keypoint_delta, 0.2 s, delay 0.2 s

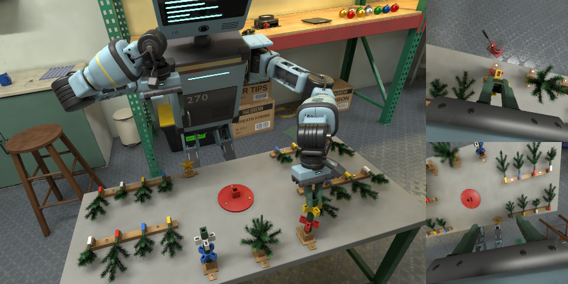R -175 346 690, 0 100 0, -97 0 -24, 80. L 250 584 508, 7 97 -25, -97 0 -24, 19. Base. Camera 769, -5 56 83, 100 9 0

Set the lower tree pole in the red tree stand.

R441587451448500497550500522 L472457522519499505483499496
